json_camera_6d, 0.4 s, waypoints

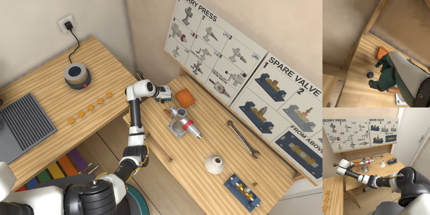R 9 -51 1235, 1 46 89, 90 -39 20, 28, tips 15 17 124, 15 77 125, 6 44 75, -10 40 66, -22 39 60. Base. Camera 1968, 0 -46 -89
{"arm": {"position": [0.009, -0.051, 1.235], "rotation": [-0.435, -0.798, 0.417, 0.900, -0.389, 0.196], "gripper": 0.028, "thumb": [0.015, 0.017, 0.124], "index": [0.015, 0.077, 0.125], "middle": [0.006, 0.044, 0.075], "ring": [-0.010, 0.040, 0.066], "little": [-0.022, 0.039, 0.060]}, "base": [0.000, 0.000, 0.000]}

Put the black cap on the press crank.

{"arm": {"position": [0.009, -0.041, 1.256], "rotation": [-0.436, -0.798, 0.415, 0.900, -0.390, 0.195], "gripper": 0.028, "thumb": [0.015, 0.017, 0.124], "index": [0.015, 0.077, 0.126], "middle": [0.006, 0.044, 0.075], "ring": [-0.010, 0.040, 0.066], "little": [-0.021, 0.039, 0.059]}, "base": [0.000, 0.000, 0.000]}
